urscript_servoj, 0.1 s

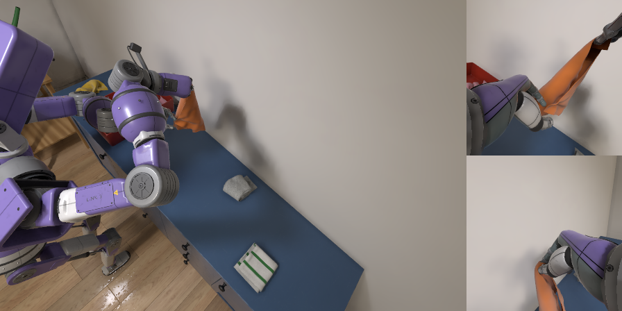R joints 149 44 -90 110 59 -91 133, 586 -148 461, 66 35 -67, 54 -84 10, 0, tips 14 42 125, 17 52 126, 6 45 63, -10 43 56. L joints 90 8 -65 117 5 -97 133, 530 -129 285, 52 -71 -47, -81 -59 0, 15, tips 15 -26 124, 15 -68 125, 7 -43 74, -10 -40 66. Torso joints 419. Base. Camera 180 -614 1000, 49 26 -83, 67 -73 16
servoj([2.6078, 0.7652, -1.5650, 1.9230, 1.0328, -1.5947, 2.3273]) # right
rq_move(255) # right
set_thumb([0.014, 0.042, 0.125]) # right
set_index([0.017, 0.052, 0.126]) # right
set_middle([0.006, 0.045, 0.063]) # right
set_ring([-0.010, 0.043, 0.056]) # right
servoj([1.5665, 0.1396, -1.1274, 2.0480, 0.0829, -1.6912, 2.3168]) # left
rq_move(215) # left
set_thumb([0.015, -0.026, 0.124]) # left
set_index([0.015, -0.068, 0.125]) # left
set_middle([0.007, -0.043, 0.074]) # left
set_ring([-0.010, -0.040, 0.066]) # left
set_torso([0.419])
set_base([0.000, 0.000, 0.0000])

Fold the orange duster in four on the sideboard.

set_thumb([0.017, 0.064, 0.116]) # right
set_index([0.020, 0.030, 0.116]) # right
set_ring([-0.010, 0.042, 0.056]) # right
servoj([1.5644, 0.1286, -1.1303, 2.0254, 0.0720, -1.6644, 2.3187]) # left
set_thumb([0.015, -0.025, 0.125]) # left
set_index([0.015, -0.068, 0.126]) # left
set_middle([0.007, -0.043, 0.075]) # left
set_base([0.000, 0.000, -0.0001])
